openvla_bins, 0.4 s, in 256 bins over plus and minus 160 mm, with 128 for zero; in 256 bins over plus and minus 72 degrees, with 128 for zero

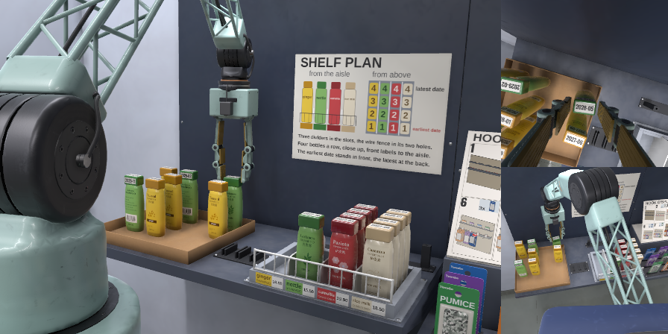R -50 16 1433, -2 98 18, 93 8 -37, 62. Base. Camera 453, 2 -98 -18

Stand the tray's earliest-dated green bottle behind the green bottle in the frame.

128 134 129 128 128 128 85 128 128 128
